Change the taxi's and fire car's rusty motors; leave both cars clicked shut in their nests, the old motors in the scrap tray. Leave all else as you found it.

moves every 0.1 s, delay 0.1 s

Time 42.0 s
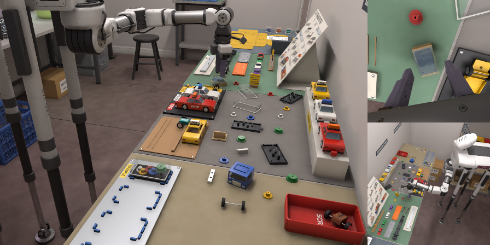C527 R541614581500600499524500403051e453562598

R503506502
hold
R500500500500500500500
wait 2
R500507500e499506500
R500513500e501511499
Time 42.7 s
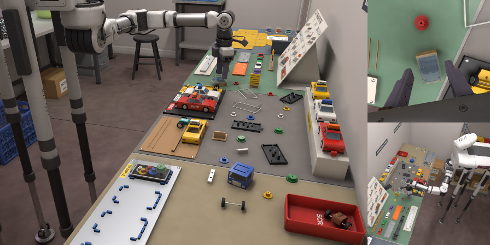C527 R541616582500600500526500403051e454563598

R500516500
R500513500
R499510500
R500507500500500500481
R500504500
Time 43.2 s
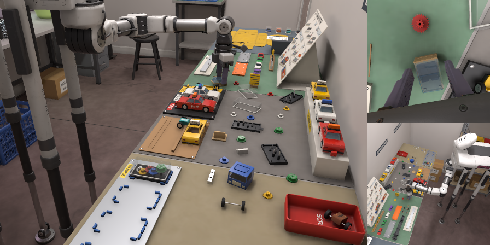C527 R541622582500600500526500403051e454567598

R500502500
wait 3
R500500500500500500495
hold
hold
R500489500
R500477500
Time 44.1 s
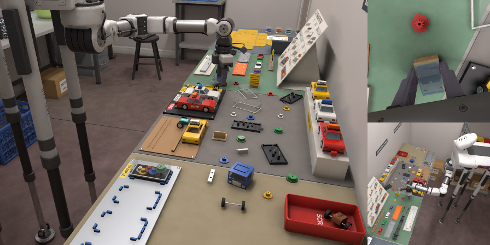C527 R541623582500600500526500403036e454567598

R500460500
R499451497500502500500
R493454489500507500500
R486468479500513500500
R481488472499517501500
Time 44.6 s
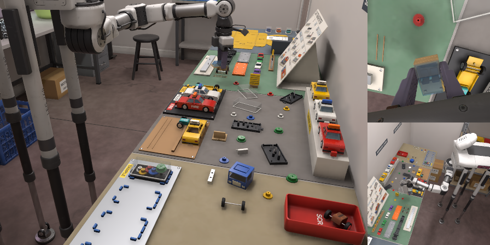C527 R539603579501600500520500402036e454558598

R479502468499519501500
R478512467500520501500
R478516468500520500500
R480521471499518500500
R483524475499516500500e495517501
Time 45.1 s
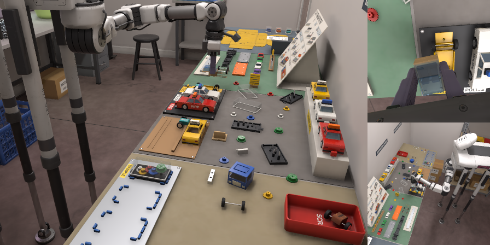C527 R528607562501600500484500401036e448560600

R489521484500510500500e498514500
R495515492500505500500e498512500
R499506498e499503500
Re499502500
hold
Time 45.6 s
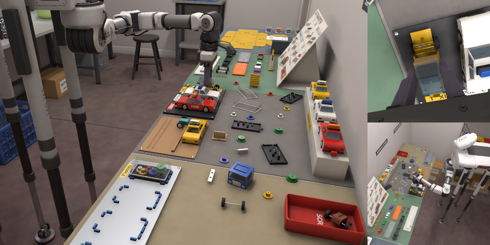C527 R525614557501600500474500403036e447564600

hold
R500501500
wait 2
R500502501
R500504501
R500506501
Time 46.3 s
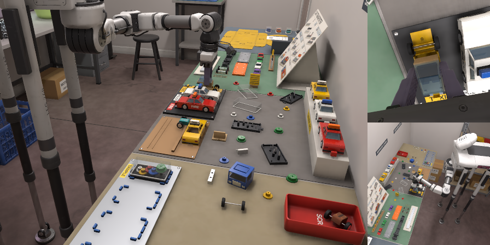C527 R525614558501600500474500403036e447565600

R500505500
R500505500
R500506500
R500506500
R500504500
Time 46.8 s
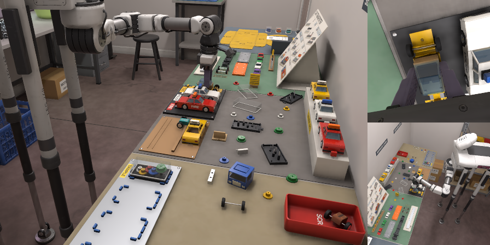C527 R525617558501600500474500403036e447566600

R500502500
hold
hold
R500501500500500500515
hold
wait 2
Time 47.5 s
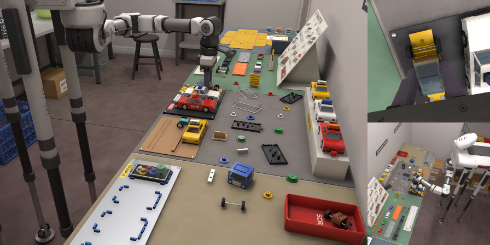C527 R525618558501600500474500403047e447566600

hold
hold
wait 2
R500488500
R500475498500499500511
R499466492500496500500
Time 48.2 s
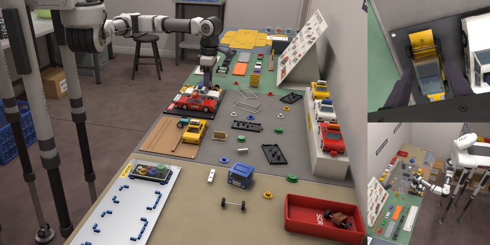C527 R525615558501600500474500403051e447564600

R497467483500491500500
R495479473500486500500
R494493466500482500500
R494501462500480500500
R494502462500479500500
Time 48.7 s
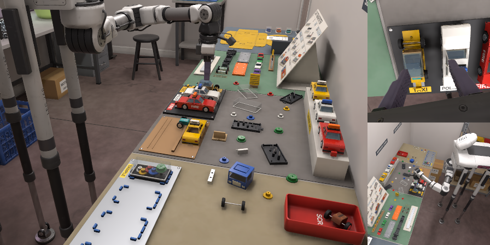C527 R523605546501600500496500400062e453559599

R494501461500479500500
R493501461500479500500
R493502461499479500500
R493502462499478500500
R494501462500478500500
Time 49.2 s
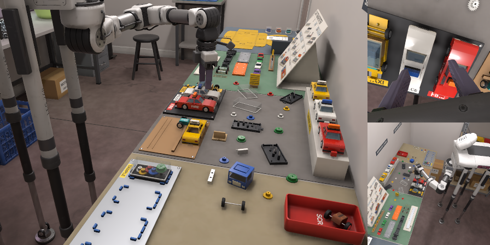C527 R520606528500600500528500404062e462557595

R494501461500479500500
R493502461500479500500
R493502461500479500500
R493501461500479499500
R493501461499479499500
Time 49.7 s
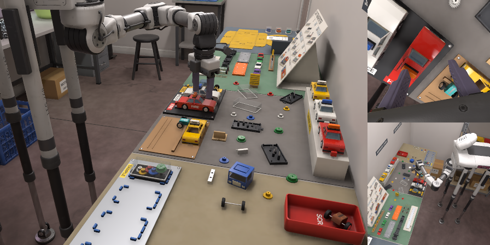C527 R516606507500600501564501423062e478554585

R493501462499479500500
R494501462500479500500e528500475
R494502461500479500500e528498472
R493502461500479500500e527497470
R493502462499479500500
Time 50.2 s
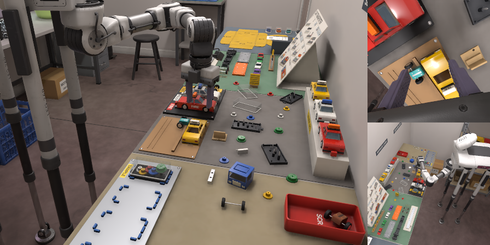C527 R513607487500600501587500452062e492552572

R494504465499481499500
R496507475500487499500
R497508486500492500500
R499506495
hold
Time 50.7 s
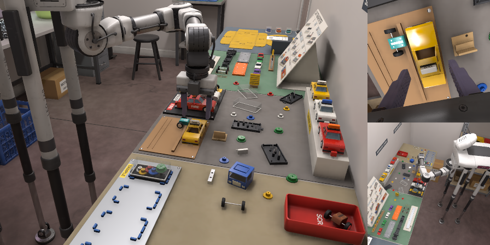C527 R511610475500600501596500473062e499552563

hold
hold
R500510500
R499521500
R499526500
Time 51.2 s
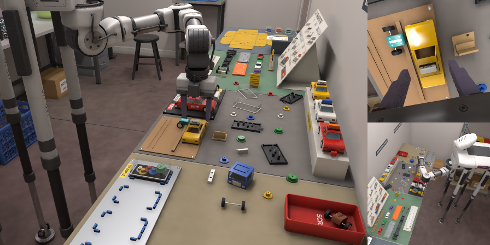C527 R511613475500600500597500474062e499554563

R500523501
R500516501
R500510501500500500477
R500506500
hold
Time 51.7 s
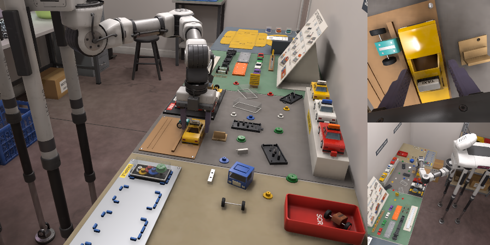C527 R511621475500600500597500474062e499558563

hold
hold
hold
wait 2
R500489500
R500478501
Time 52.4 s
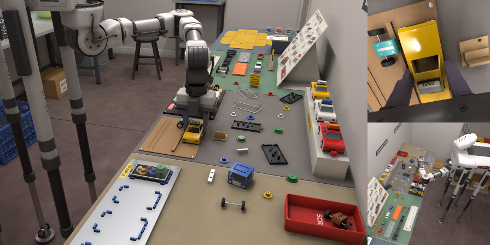C527 R511622475500600500597500474049e499557563

R501464506500503500500
R502458514500508500500
R504463524500513500500e484488520
R505474532500517500500
R505485536500519501500
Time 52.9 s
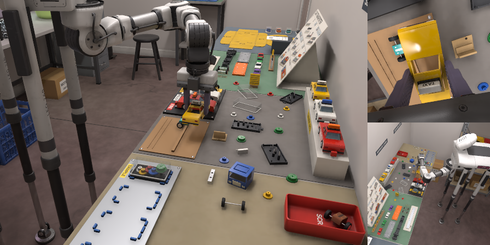C527 R512605482500600500593500462049e493551571

R505490537501520501500
R506493537501520500500
R506495536500520500500
R506496536500520500500
R506497536500520500500
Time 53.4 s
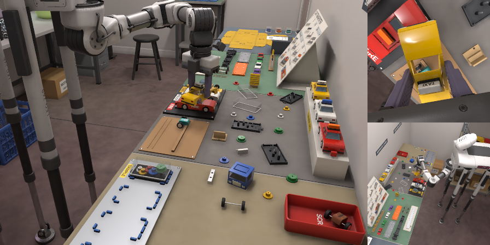C527 R514600500500600500574500433049e480552584

R506496537500519500500
R506496537501519500500e473497518
R505496536501520500500e472487516
R505496536500520500500
R505496536500520501500
